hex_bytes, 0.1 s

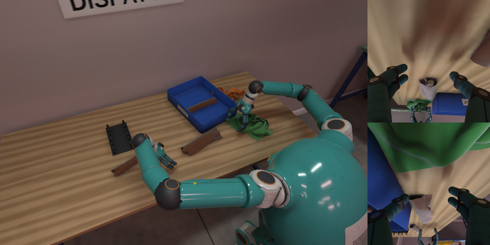R 289 912 865, -37 90 -25, 57 0 -82, 79, tips 0 -49 146, 12 47 147, -12 47 147. L -72 925 645, 41 87 28, -57 1 82, 84, tips 0 51 146, 12 -50 147, -12 -50 147. Base. Camera 977, 1 72 69, 100 -1 0

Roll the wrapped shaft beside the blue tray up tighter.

7B27F87BE82284D7F748E8008008008008008008008008007C27FA7CD7F88347E64AE800800800800800800800800800800800800
